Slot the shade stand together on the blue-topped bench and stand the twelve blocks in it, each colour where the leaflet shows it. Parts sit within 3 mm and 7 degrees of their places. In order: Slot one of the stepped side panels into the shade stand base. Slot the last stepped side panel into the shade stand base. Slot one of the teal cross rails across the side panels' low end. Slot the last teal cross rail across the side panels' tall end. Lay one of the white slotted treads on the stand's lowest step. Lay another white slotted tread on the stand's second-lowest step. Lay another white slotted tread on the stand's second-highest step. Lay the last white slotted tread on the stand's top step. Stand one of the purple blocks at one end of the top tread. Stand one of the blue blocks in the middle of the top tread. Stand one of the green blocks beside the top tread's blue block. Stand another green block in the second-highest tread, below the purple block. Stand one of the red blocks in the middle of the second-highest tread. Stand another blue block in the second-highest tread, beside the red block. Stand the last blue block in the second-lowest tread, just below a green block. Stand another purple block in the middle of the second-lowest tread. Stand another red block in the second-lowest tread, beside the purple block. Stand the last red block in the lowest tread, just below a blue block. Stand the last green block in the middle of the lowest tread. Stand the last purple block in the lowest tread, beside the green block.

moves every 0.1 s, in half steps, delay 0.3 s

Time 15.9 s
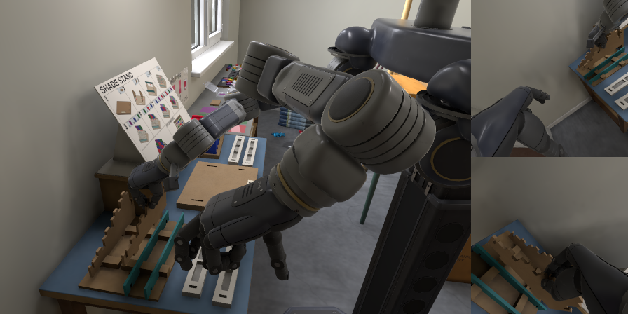C529 R450619406495598521400495502000t516537624i520553626m502551624r490540563l481534560e507573470 L500574318500600500598500483096t515512623i523394624m506394625r490459566l479461560e513530383

R552512602500464497500e593502623
R547510603499462498500e607488617
R543508604500462500500e615470608
R537506603500462500500e614454591
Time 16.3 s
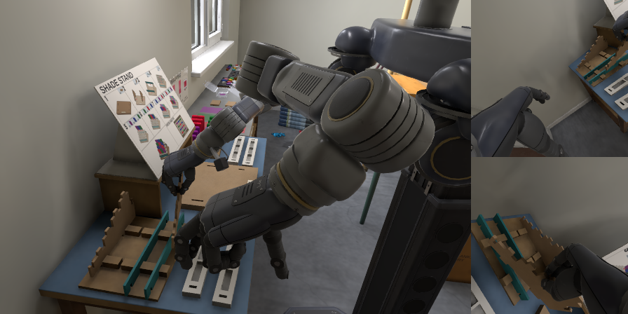C529 R464620422490598519403494478000t516537624i520553626m502551624r490540563l481534560e521577497 L500574319500600500598500483096t515512623i523394624m506394625r490459566l479461560e513530383

R533506601500460497500e606432577
R529506599500460497500e591412561
R528504597499464498500e574400543
R525502590500468500500
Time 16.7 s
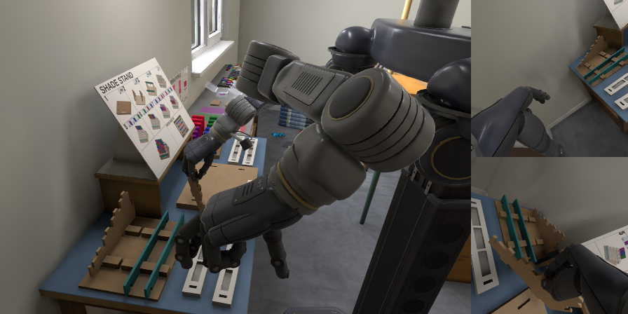C529 R474622447484598515414494448000t516537624i520553626m502551624r490540563l481534560e546571520 L500574319500600500598500483096t515512623i523394624m506394625r490459566l479461560e513530383

R518502582500472500500
R519504579500472500500e562518505
R523504588500468500500e573568496
R529504599500462500500e559562492
